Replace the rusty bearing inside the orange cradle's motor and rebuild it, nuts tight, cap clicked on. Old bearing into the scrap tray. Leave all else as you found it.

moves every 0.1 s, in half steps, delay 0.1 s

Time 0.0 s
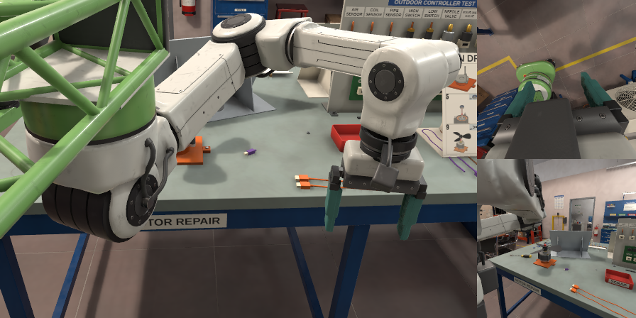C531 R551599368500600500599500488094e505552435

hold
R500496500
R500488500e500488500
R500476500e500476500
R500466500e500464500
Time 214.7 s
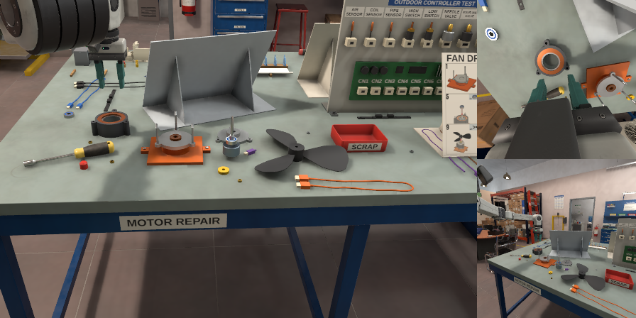C531 R416608533500600500600500509044e383543458

R570432460
R582454455
R589476451
R592500448e513504510
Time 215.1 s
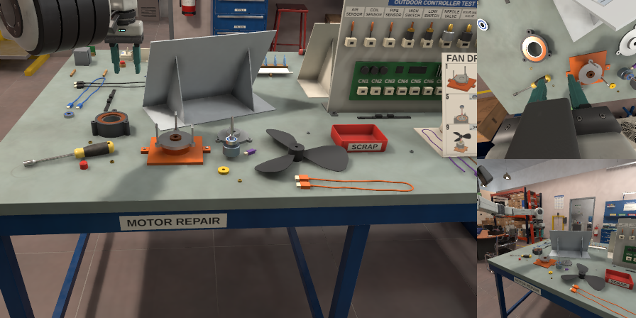C531 R433597524500600500600500509044e382539459

R590520450
R586540454
R579556458
R567570463e528540512
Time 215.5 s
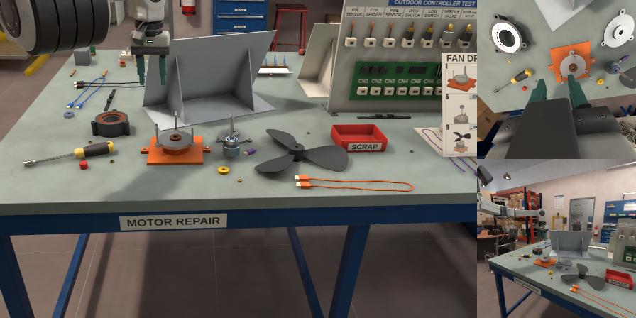C531 R451605515500600500600500510044e387544462

R557582467e527544508
R543588475e525548503
R530586482e521550499
R517574489e517542498
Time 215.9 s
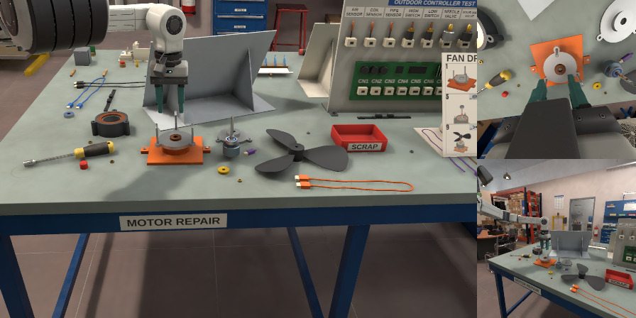C531 R460623509500600500600500510044e393554463

R511560495e513532496
R504540496
R501524499
R500514500
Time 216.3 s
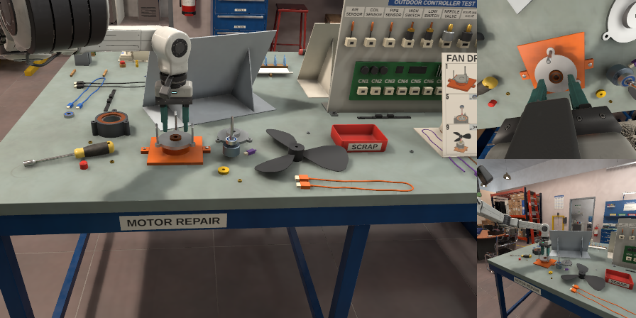C531 R462633508500600500600500509044e395559462

R500508500
R500504500
hold
hold
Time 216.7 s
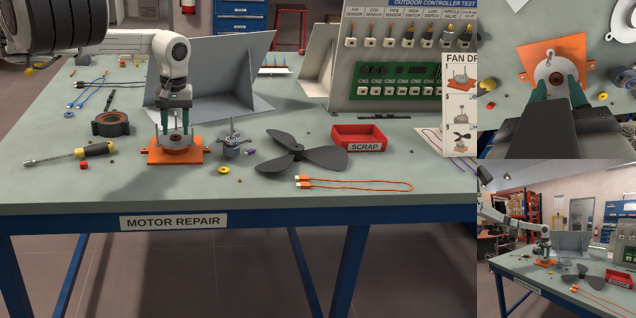C531 R462634508500600500600500509044e395560462

R501508499
R499518499
R499522499
R500516500
R500508500
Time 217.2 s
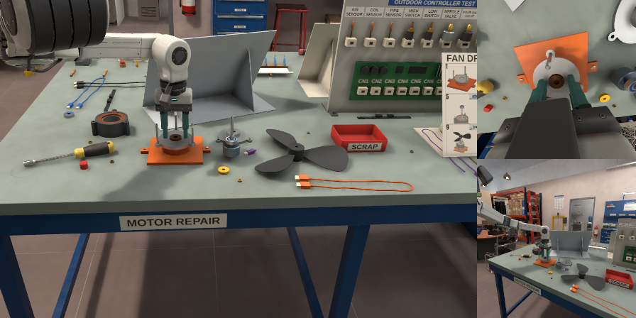C531 R462638508500600500600500510044e396562461

R500502500
hold
R500500500500500500460
R500500500500500500460
R500500500500500500460
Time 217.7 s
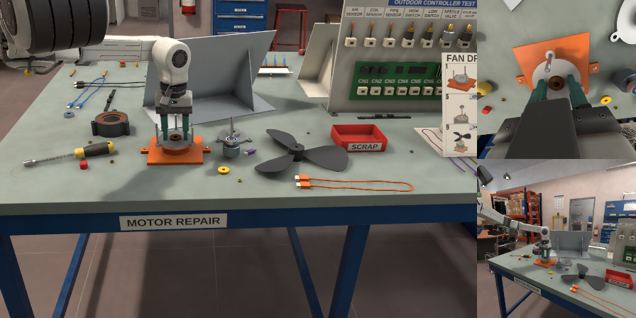C531 R462638508500600500600500510044e396562461

R500500500500500500460
R501500499500500500466
hold
hold
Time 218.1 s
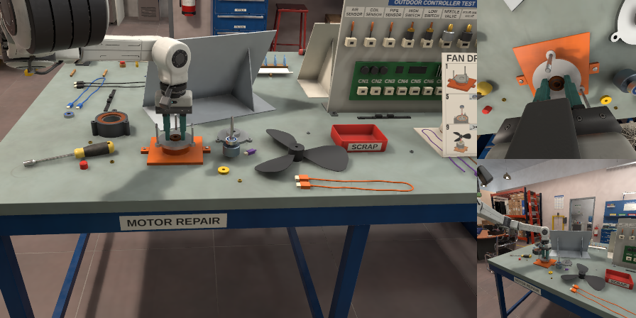C531 R462638508500600500600500510031e396562461

hold
R500482500
R500462500
R500446500e490470507
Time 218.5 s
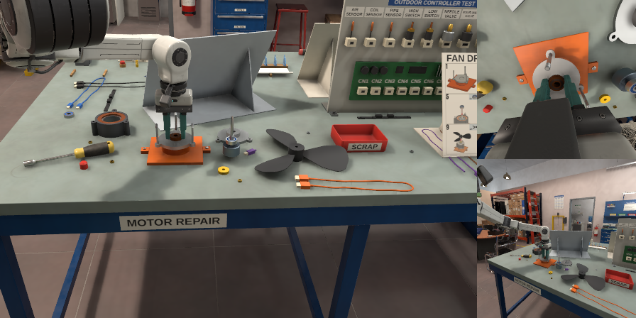C531 R462636508500600500600500509031e396562461

R500440500e487464507
R500432500e491464508
R500424500e490462507
R500412500e489452508
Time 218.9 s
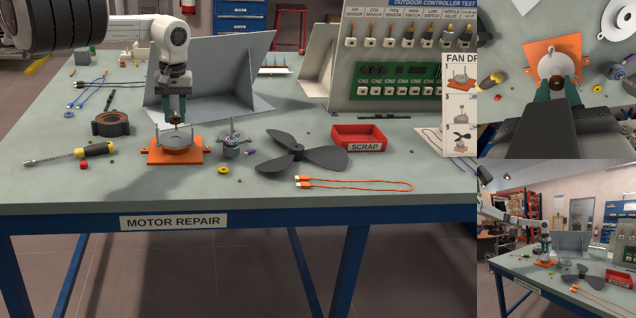C531 R462621508500600500600500510031e393553463

R500402500
R500398500
R500400500
R500400500e496444507
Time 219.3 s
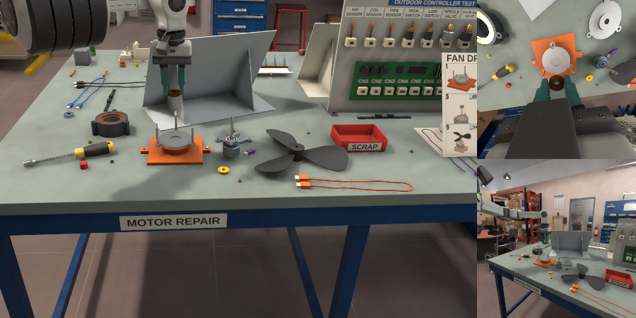C531 R462600508500600500600500510031e391542465

R500400500e500438508
R500402500e500448506
R500410500e506472506
R500430500e508490506
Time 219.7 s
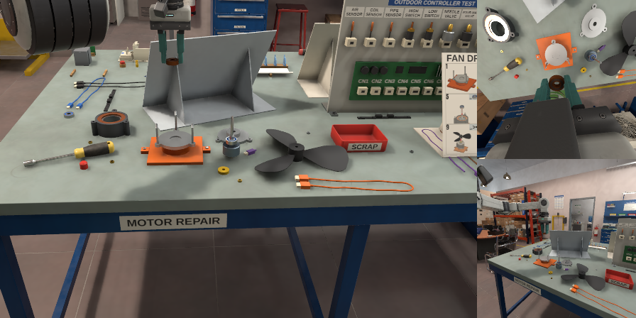C531 R462579508500600500600500510031e392532466

R500452500
R500474500
hold
hold
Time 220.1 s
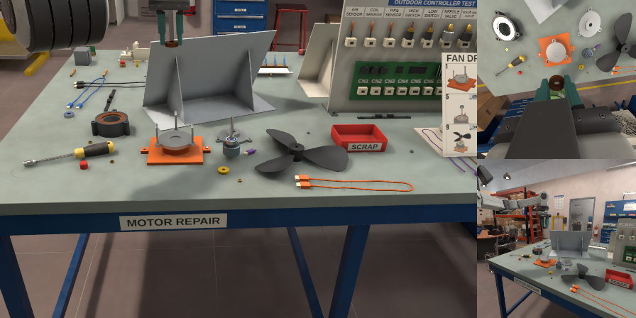C531 R462572508500600500600500510031e392531467

hold
hold
Re504522502
hold
hold
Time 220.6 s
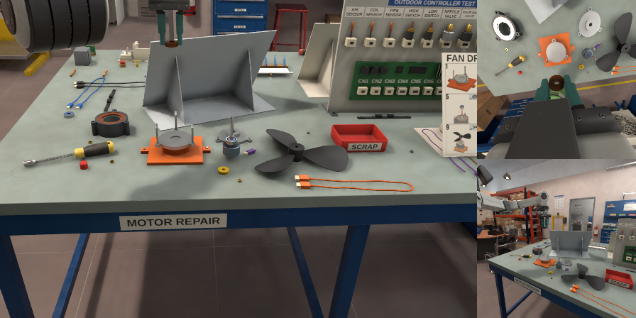C531 R462573508500600500600500510031e393534467

hold
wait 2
B502499500
B507498500
B512497500
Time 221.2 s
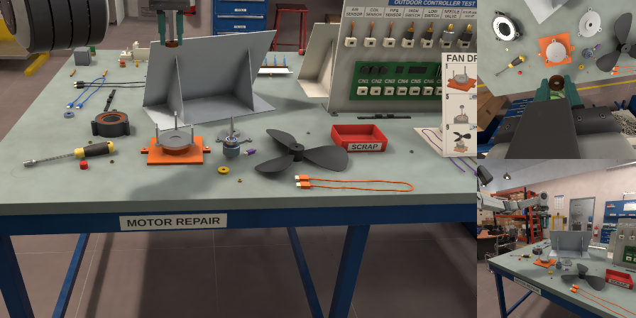C531 R462572509500600500600500510031e393534468

B517496501
B522495501
B526494501
B530493501
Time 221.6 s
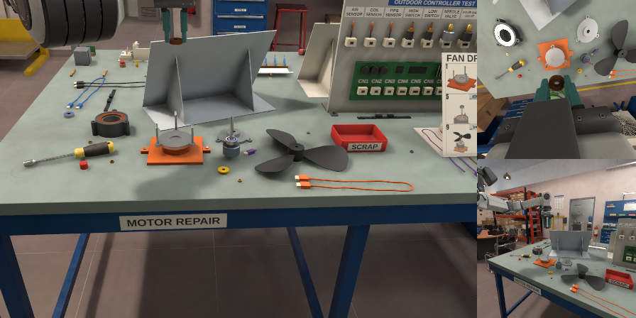C531 R465572517500600500600500510031e396534477

B533491501
B535491501
B536491501
B536491501
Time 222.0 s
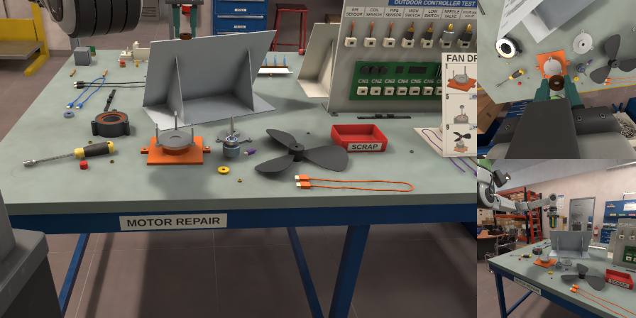C531 R469572531500600500599500510031e401534492

B535492501
B533492501
B530492501
B526493501
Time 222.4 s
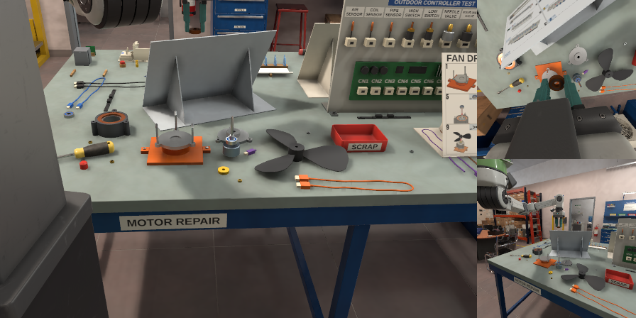C531 R474573546500600500599500510031e406534505

B522495501
B518496501
B512497500
B506498500
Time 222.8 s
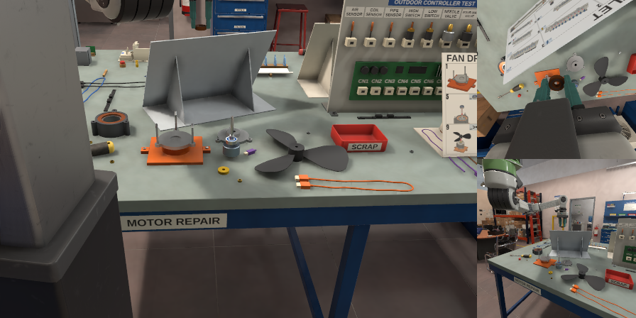C531 R477573555500600500599500511031e409534513

hold
hold
hold
hold
R510490496e503482503
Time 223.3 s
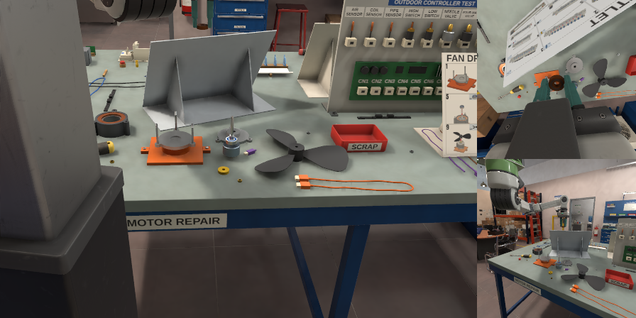C531 R477572555500600500599500511031e409534513

R524484493e508456509
R551490487
R575506483
R595520478
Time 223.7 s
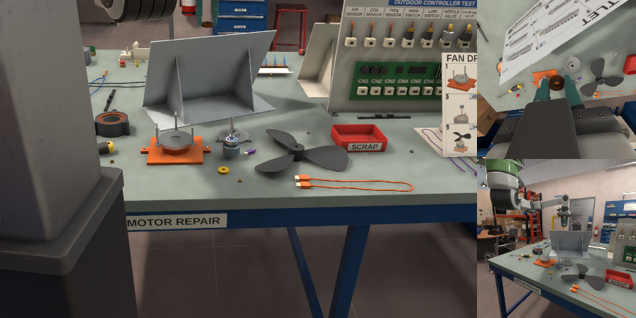C531 R485571553500600500599500511031e415529517

R601530475
R602538474e569484531
R601542475
R600540477
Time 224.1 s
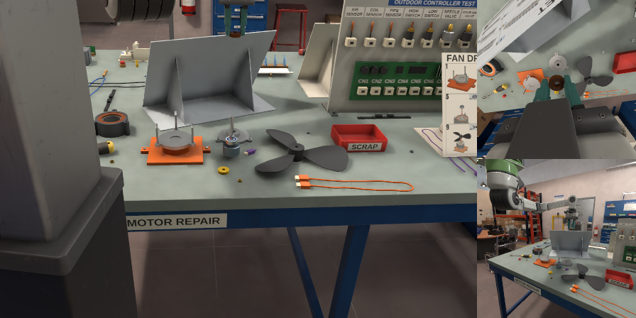C531 R506578548499600500599501511031e430528524

R600546477
R597546477e583522517
R597548477e585518513
R597548477
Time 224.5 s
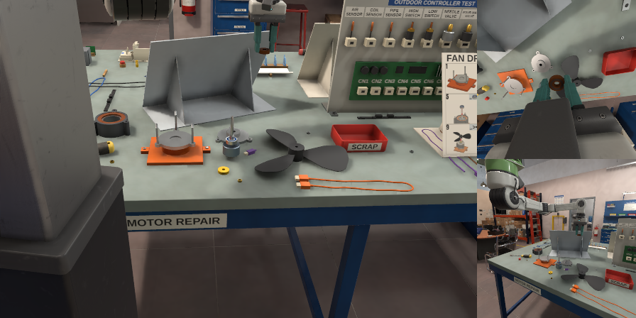C531 R527588543499600500599501511031e448533528

R597550477
R597550477
R595552478
R594552477
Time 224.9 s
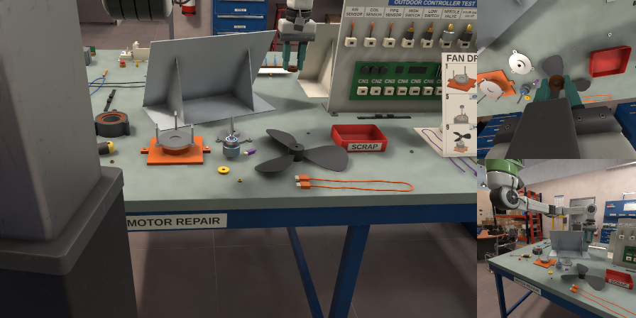C531 R547599539499600500599501511031e468540527

R594554477
R592556478
R591558479
R590560478
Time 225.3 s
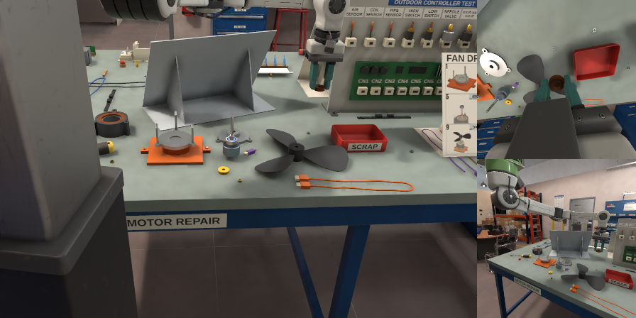C531 R567610534499600500599501511031e488547522

R588562479e593524455
R582562482e590520450
R574560485e585520447
R555554488
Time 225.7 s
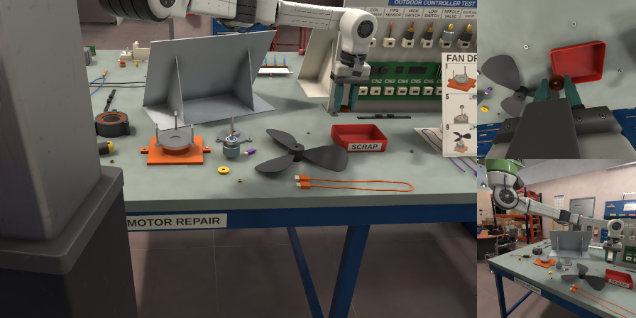C531 R585624530499600499599501511031e508552511

R540544492
R521530496
R509520497
R501508501
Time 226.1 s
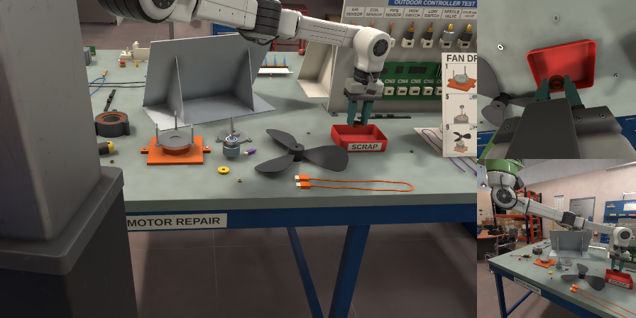C531 R592633528500600500599500511031e515555505

hold
hold
hold
R500512500
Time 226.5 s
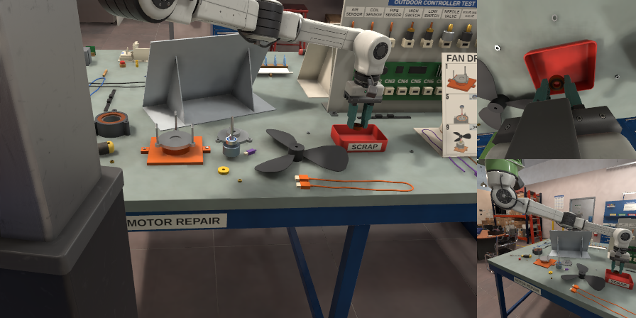C531 R592633528500600500599500511031e515555505

R500526500
R499536499
R499538501
R500540500
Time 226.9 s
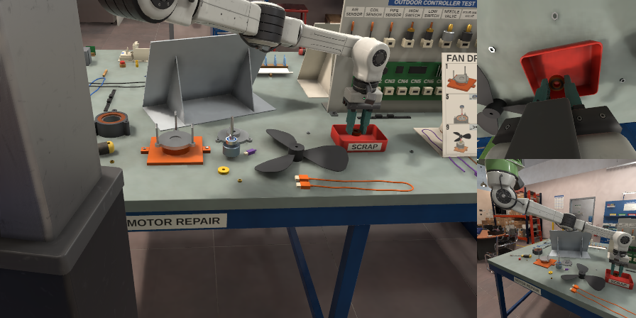C531 R592639528500600500599500511031e517557503

R501538499
R500528500
R500516500
R500508500
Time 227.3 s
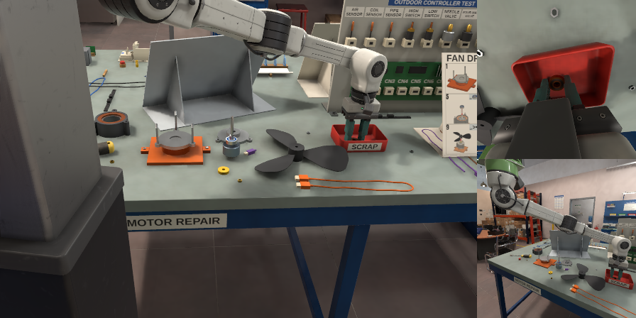C531 R592646528500600500599500511031e520561498

hold
hold
R499502499500500500510
R499502499500500500509
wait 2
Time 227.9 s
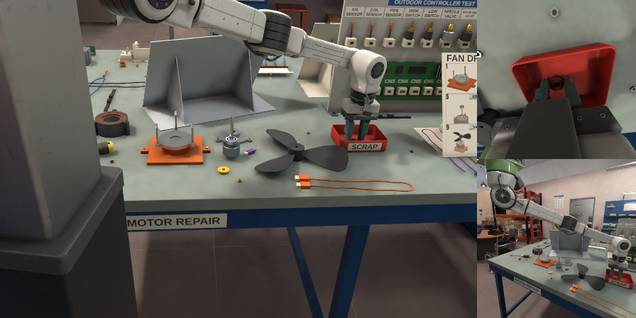C531 R592647528500600500599500511031e520561498

hold
hold
R500496500
R500482500
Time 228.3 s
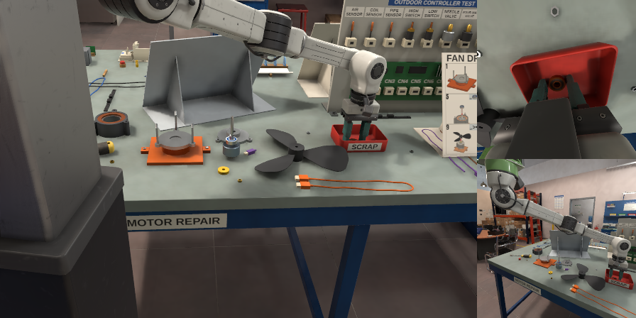C531 R592647528500600500599500511040e520561498

R500466500
R500450500
R499438501500500500504
R491422503e469460540
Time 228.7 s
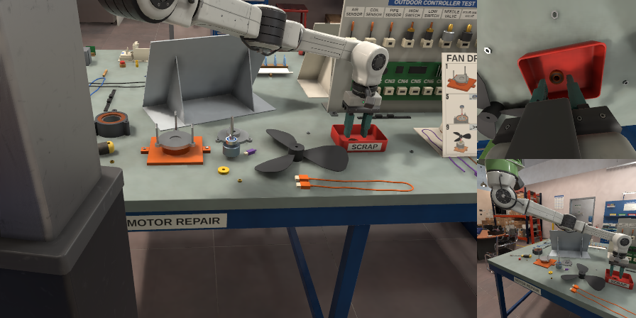C531 R592637528500600500599500511040e516557503

R480412502500498500500
R462406506500496500500
R446408507499494501500
R429412510499494501500
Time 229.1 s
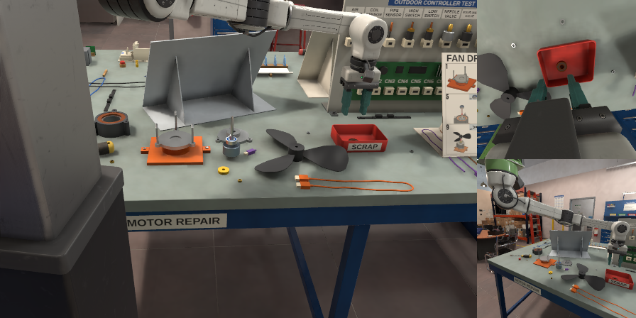C531 R585618529500600501599500513044e504549514

R421420510499494501500e413462550
R412428512499492501500e410464545
R409434512499492501500e407470536
R406440512499492501500e406476529
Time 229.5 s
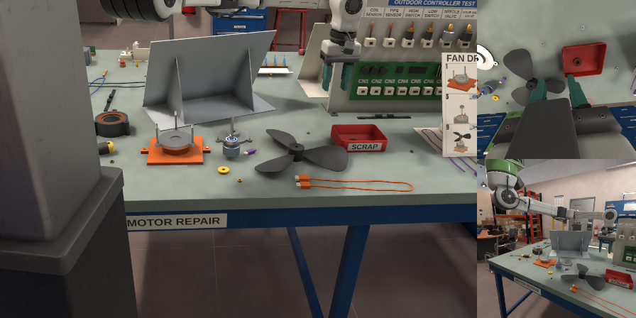C531 R567603531500600501598500518044e485542524

R404444512499490501500e403478523
R399450513499490501500e401480518
R398452515499490501500e401478512
R398456515497490500500
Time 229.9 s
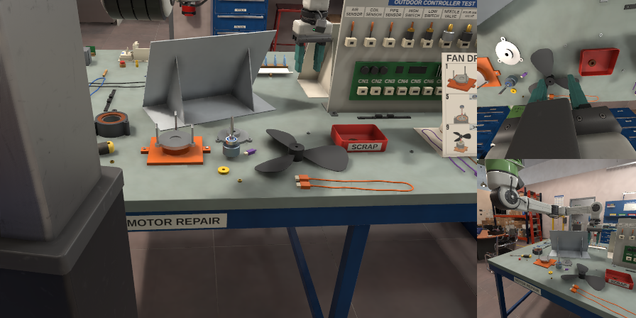C531 R549593534500600501597500524044e469539527

R396460516499490501500
R395462515500492500500
R394464513500492500500e403484488
R392468515499490501500e403482482
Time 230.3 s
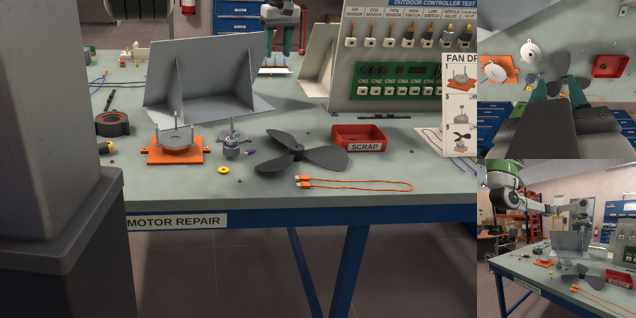C531 R524584537501600501595499531044e442535527

R392472515499490501500e402486475
R392474515500490500500e404488470
R391476516500490500500e405488464
R391478516499490501500
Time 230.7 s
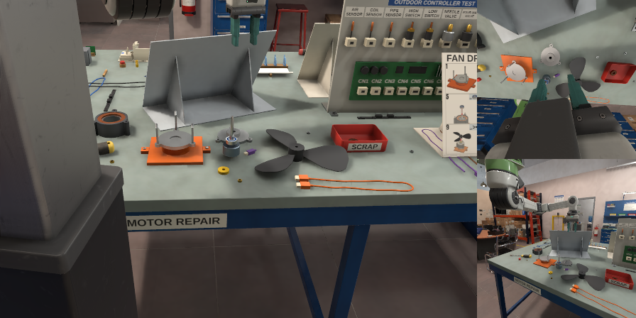C531 R501579541500600501592499538044e422532520

R392480515499490501500
R392484515499490501500e422512453
R391488516500490500500e430532450
R389492515500490500500e436536448
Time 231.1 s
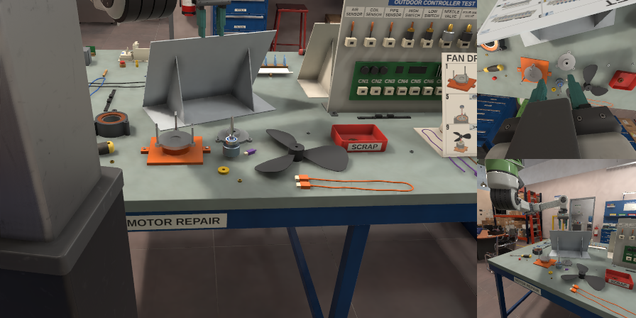C531 R478575544500600500589500545044e405535510

R389492515500490500500
R389496515500490503500
R389498515500490503500
R389502515500490500500e449500444
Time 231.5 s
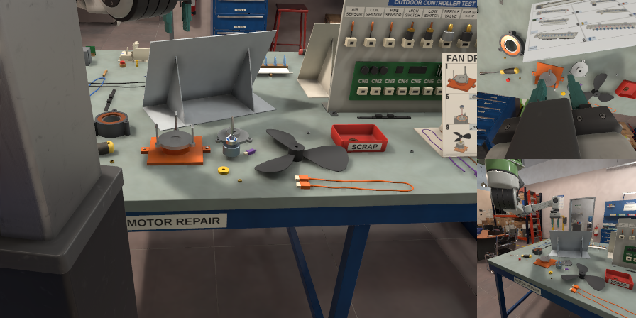C531 R455574547500600500586500551044e392538498

R388506516500490500500e452496444
R391510516500490500500
R391512516501490501500
R391516516501490501500
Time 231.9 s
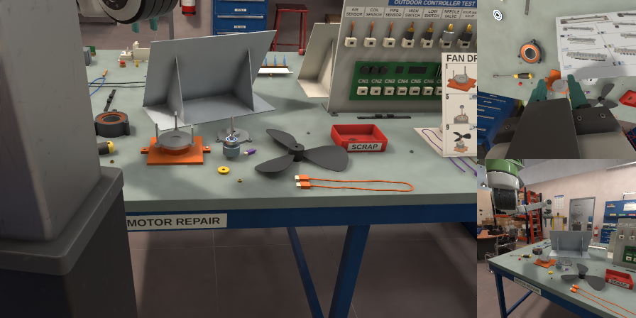C531 R434576550501600500582500557044e384538489

R392522515500490500500e475500460
R394528513500490500500
R396534513501490501500
R399542513500490503500
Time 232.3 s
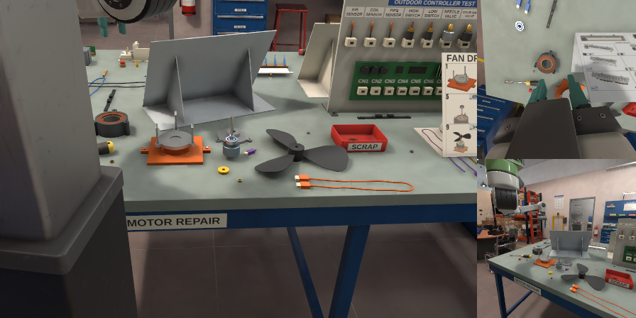C531 R411581553501600500578500563044e379539480

R401548515499492501500
R404554512500492500500e495514486
R409562512501492501500e496516484
R416572511501492501500e502524493
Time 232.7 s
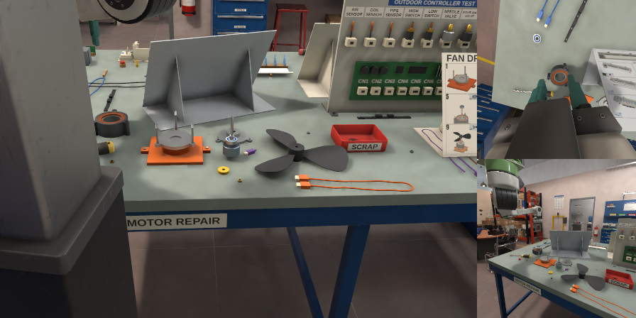C531 R390592556501600499574500567044e377543476

R428582511501494501500e507532499
R438590510501494501500
R449596507501494501500
R462602506
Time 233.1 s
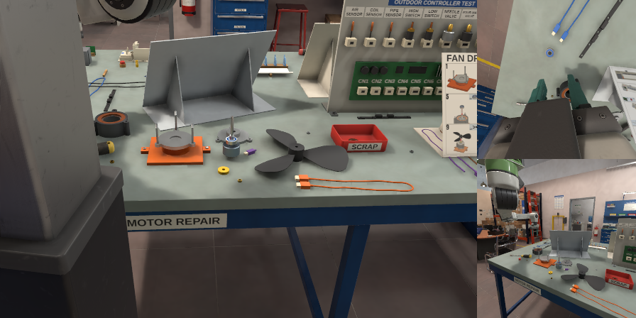C531 R374612558500600500570500571044e379552476

R472604505501498501500
R484598504
R493586504
R499564501
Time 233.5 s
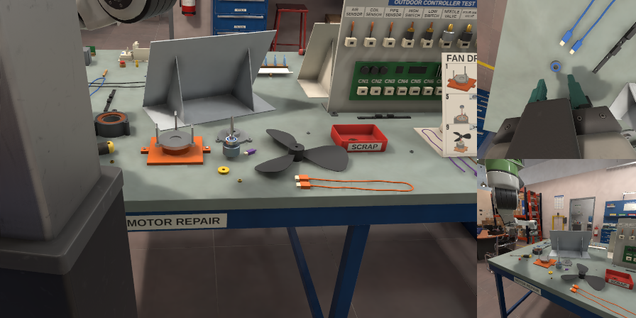C531 R369633559500600500570500572044e384561479

R501546501
R500522500
hold
R500498500
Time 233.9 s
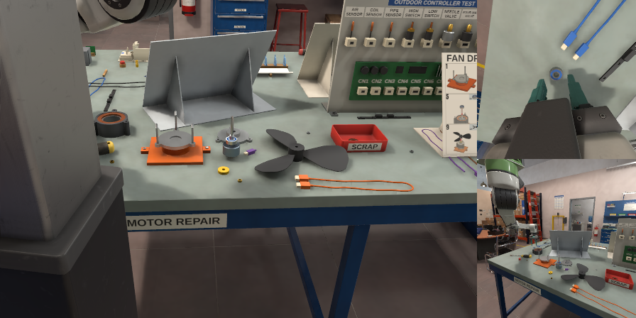C531 R369639559500600500570500572044e386564479

hold
R500502500
R500510500
R500520500
R499530501
R497534503
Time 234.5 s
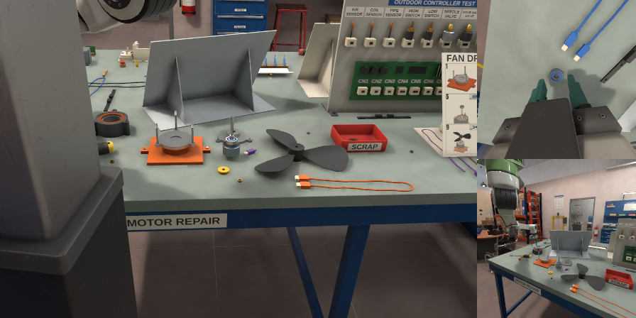C531 R369642559500600500569500572044e388565481

R499530501
R500522500
R500510500
hold
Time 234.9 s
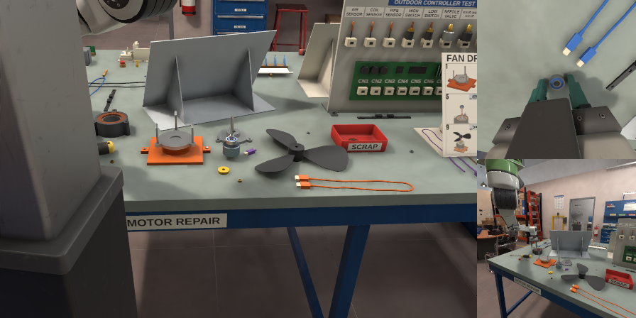C531 R369648559500600500570500572044e390567482

hold
R500500500500498500460
R500500500500500500460
R500498500500500500460
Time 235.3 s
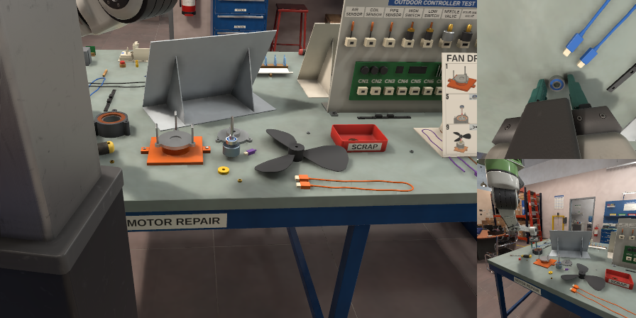C531 R368648559500600500569500572044e390567482

hold
R500498500500500500460
R501500499
hold
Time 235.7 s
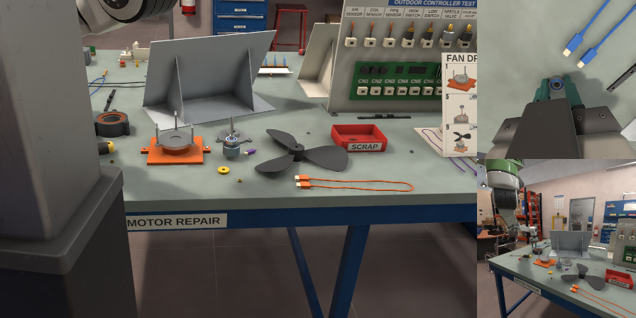C531 R369648559500600500569500572031e390567482

hold
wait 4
R500484500
R500466500
R499448501e480474491
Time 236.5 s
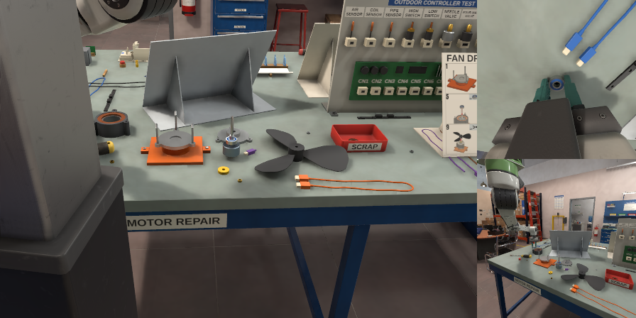C531 R369646559500600500569500572031e389567482

R500444500
R499448499
R500458500499500499500
R500476500
